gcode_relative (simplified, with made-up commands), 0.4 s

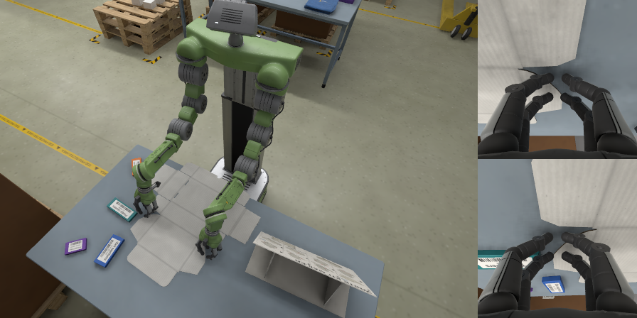R 655 -142 821, 31 -2 -95, 5 100 0, 12, tips 18 -14 146, 18 14 146, -18 14 147, -18 -14 147. L 677 216 821, 31 -2 -95, 6 100 0, 11, tips 18 14 147, 18 -13 146, -18 -14 146, -18 13 146. Base. Camera 924 466 1959, -53 -26 -80, -46 89 2

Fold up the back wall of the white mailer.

T1 G91 G1 X-6.1 Y-0.3 Z-1.6 A0.0 B0.0 C0.0 S12.5
T2 G91 G1 X-6.8 Y-8.7 Z-1.7 A0.0 B0.0 C0.0 S13.2
